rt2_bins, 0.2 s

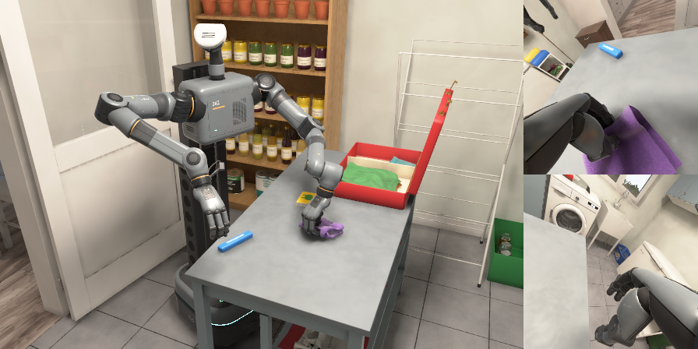R 563 -384 985, 0 0 -100, 98 -19 0, 57, tips 17 10 124, 27 83 125, 6 83 125, -16 83 121. L 606 19 834, 2 23 -97, 8 97 24, 10, tips 18 -36 122, 25 -63 125, 6 -63 124, -14 -60 122. Base. Camera 1565 -1035 1748, -69 58 -44, 65 76 -2

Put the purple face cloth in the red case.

0 128 128 128 128 128 128 105 128 128 128 128 128 128 128 128 128 128 128 128 129 132 139 125 129 130 255 128 128 128 128 128 128 128 128 128 128 128 128 128 128 128
